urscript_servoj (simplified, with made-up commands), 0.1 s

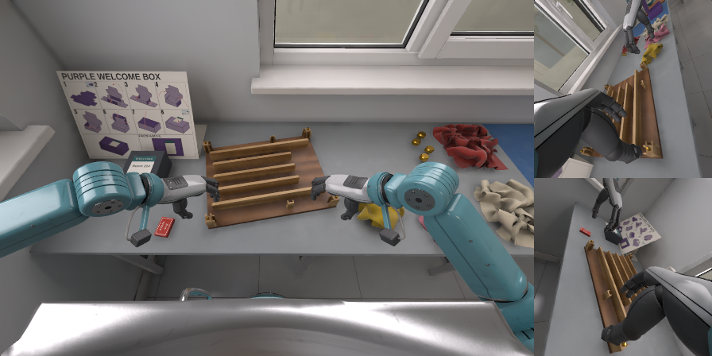R joints 6 36 -18 132 46 -75 -10, 356 -156 946, 4 5 -100, 64 77 7, 70, tips 15 4 124, 21 89 125, 4 89 125. L joints 30 61 -53 132 46 -51 14, 355 163 945, 5 -5 -100, -64 76 -7, 58, tips 15 -10 124, 21 -83 126, 4 -83 126. Torso joints 383. Base. Head 0 56. Camera 115 1 1427, 56 0 -83, 0 -100 0
right: servoj([0.0986, 0.6284, -0.3131, 2.3074, 0.8011, -1.3058, -0.1684])
right: rq_move(68)
right: set_thumb([0.015, 0.004, 0.124])
right: set_index([0.021, 0.089, 0.125])
right: set_middle([0.004, 0.089, 0.125])
left: servoj([0.5258, 1.0695, -0.9180, 2.3120, 0.8102, -0.8981, 0.2451])
left: rq_move(101)
left: set_thumb([0.015, -0.010, 0.124])
left: set_index([0.021, -0.083, 0.126])
left: set_middle([0.004, -0.083, 0.126])
set_torso([0.383])
set_base([0.000, 0.000, 0.0000])
set_head([0.0000, 0.9805])

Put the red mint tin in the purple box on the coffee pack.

right: servoj([0.0979, 0.6289, -0.3123, 2.3072, 0.8022, -1.3050, -0.1690])
left: servoj([0.5262, 1.0686, -0.9182, 2.3122, 0.8094, -0.8996, 0.2458])
left: rq_move(100)
left: set_middle([0.004, -0.084, 0.126])
